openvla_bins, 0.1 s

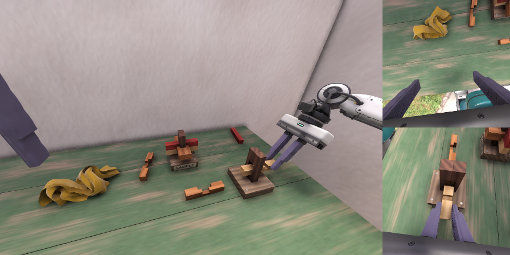R 277 124 443, -48 82 31, -24 -47 85, 23. L -280 46 159, 0 87 49, 97 -13 22, 128. Base. Camera 402, 0 -87 -49

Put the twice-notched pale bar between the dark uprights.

126 128 127 128 128 128 0 128 128 128 128 128 128 255 128 128 128
